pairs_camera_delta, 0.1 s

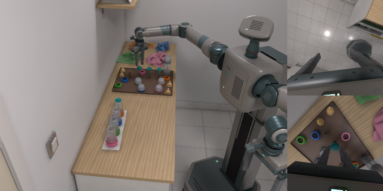R -32 -252 2091, -1 82 57, 81 -33 48, 40. L 428 322 982, -1 82 57, -35 -53 77, 128. Base. Camera 1111, 1 -82 -57

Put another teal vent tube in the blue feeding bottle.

R: position x=-1 y=+1 z=-1 | L: position x=+0 y=+0 z=+0 rotation rx=+0.0 ry=+0.0 rz=+0.0 | base forward=+0 left=+0 turn_left=+0.0
